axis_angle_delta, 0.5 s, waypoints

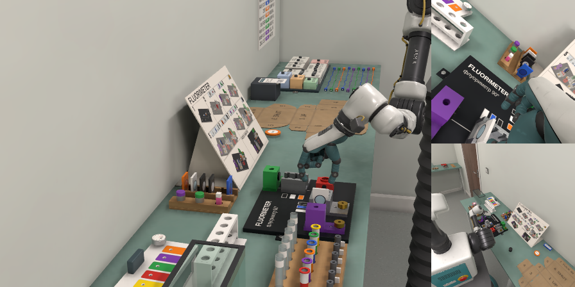R 515 -339 95, 0 -1 -100, 22 -97 1, 32, tips 15 14 124, 15 79 125, 7 43 70, -10 41 60, -22 40 54. Base. Camera 1820 38 670, -84 -42 -34, -44 90 -3

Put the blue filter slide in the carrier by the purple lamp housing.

position: -0.2 -9.4 0.4; rotation: 0.01 0.00 1.00 33.3; gripper: 3.2; thumb: 0.0 0.0 0.0; index: 0.0 0.0 0.0; middle: 0.0 0.0 0.4; ring: 0.0 -0.1 0.5; little: 0.1 -0.1 0.6
